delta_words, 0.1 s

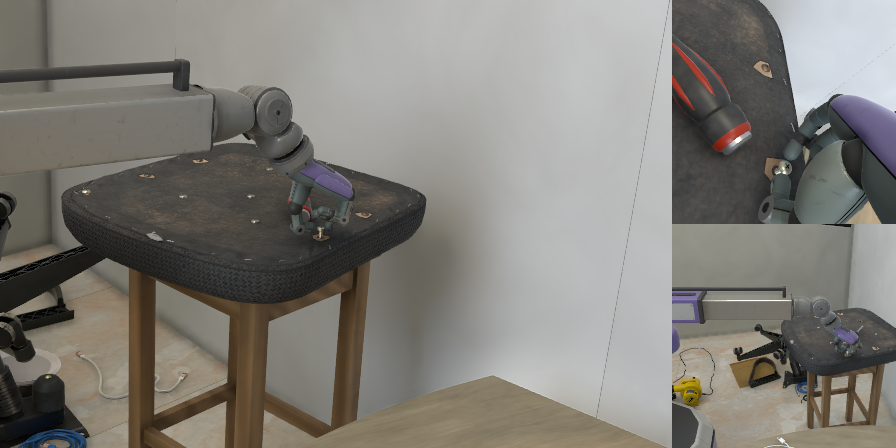R 17 579 1498, -1 100 0, 90 0 44, 2, tips 18 32 103, 19 64 104, 7 34 79, -9 29 72, -19 31 63. Camera 783, 2 35 94, 100 -7 0

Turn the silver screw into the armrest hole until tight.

R right 3 up 1 tipnear 4 ccw 32 tipright 4 open 1t500500500i500501500m500501504r500501503l501500504
